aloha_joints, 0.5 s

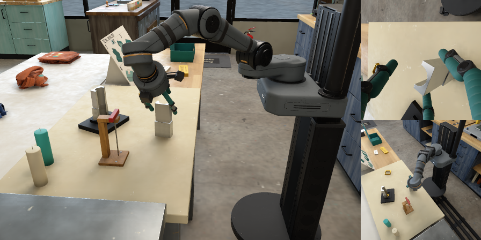R joints -26 -16 54 60 -66 125 -46, 515 203 123, -15 -63 -76, -76 57 -32, 85. Torso joints 731. Base. Camera 374 1202 566, 8 -89 -45, -100 -8 0
[-0.451, -0.280, 0.942, 1.041, -1.153, 2.185, -0.806, 0.67, 0.731, 0.000, 0.000, 0.000]

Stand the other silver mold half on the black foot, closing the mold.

[-0.451, -0.279, 0.942, 1.039, -1.154, 2.185, -0.808, 0.43, 0.731, 0.000, 0.000, 0.000]
